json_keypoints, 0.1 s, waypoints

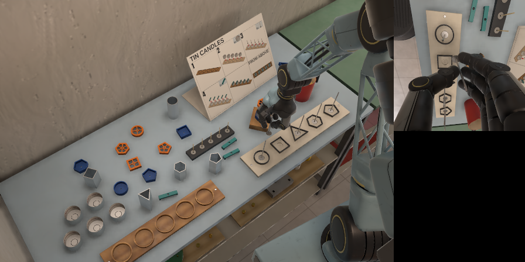R 585 -122 177, 12 3 -99, 97 18 13, 0, tips 0 -11 176, 30 5 177, 0 12 178, -30 9 177. Base. Camera -69 531 1349, 52 -27 -81, -46 -89 0
{"arm": {"points": [569.9, -125.5, 296.0, 574.9, -124.0, 175.7, 594.5, -120.3, 178.3], "thumb": [0.0, -11.4, 175.6], "index": [30.3, 5.4, 177.2], "middle": [0.0, 12.0, 178.3], "ring": [-30.3, 8.6, 177.1]}, "base": [0.0, 0.0, 0.000]}

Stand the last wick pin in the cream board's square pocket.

{"arm": {"points": [549.5, -164.8, 267.1, 555.0, -163.4, 146.8, 574.5, -159.8, 149.4], "thumb": [0.0, -9.0, 174.4], "index": [30.3, 5.3, 177.2], "middle": [0.0, 7.7, 176.8], "ring": [-30.3, 8.3, 177.3]}}
